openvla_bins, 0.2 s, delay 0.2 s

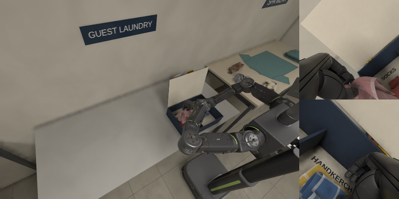R 470 67 1366, -6 61 79, -47 -72 52, 34, tips 13 16 105, 18 62 106, 4 62 105, -10 63 102, -23 65 92. L 285 72 1039, -8 60 80, 46 73 -50, 0, tips 12 -30 104, 18 -44 106, 4 -41 106, -10 -39 103, -23 -39 92. Base. Camera 1116, 5 -64 -77

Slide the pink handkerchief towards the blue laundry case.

133 116 108 128 128 128 107 128 128 128 128 128 128 128 128 128 128 128 128 128 128 128 129 128 128 128 128 128 0 128 128 128 128 128 128 128 128 128 128 128 128 128 128 128 128 128 128
